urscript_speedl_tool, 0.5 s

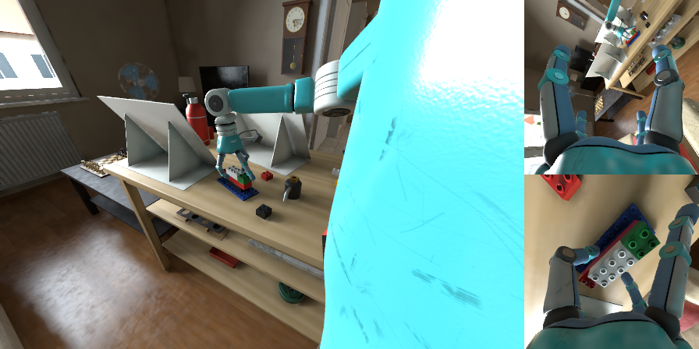R -88 281 499, 10 99 -5, -74 4 -68, 47, tips 0 -31 123, 93 0 111, 0 30 123, -94 0 110. L -454 -67 -184, 37 26 89, 87 26 -43, 126, tips 0 73 123, 73 0 123, 0 -73 123, -73 0 123. Base. Head -60 30. Camera 340, 0 50 86, 100 0 0

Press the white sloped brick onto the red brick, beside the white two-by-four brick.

speedl(in_tool([0.075, 0.029, -0.060, -0.15, -0.09, 0.24]), a=5) # right
rq_move(159) # right
set_thumb([0.000, 0.000, 0.000]) # right
set_index([0.000, 0.000, -0.001]) # right
set_middle([0.000, 0.000, 0.000]) # right
set_ring([-0.002, 0.000, -0.002]) # right
speedl(in_tool([0.000, 0.000, 0.000, 0.00, 0.00, 0.00]), a=5) # left
rq_move(0) # left
set_thumb([0.000, 0.000, 0.000]) # left
set_index([0.000, 0.000, 0.000]) # left
set_middle([0.000, 0.000, 0.000]) # left
set_ring([0.000, 0.000, 0.000]) # left
set_base([0.000, 0.000, 0.000])
set_head([0.00, 0.00])
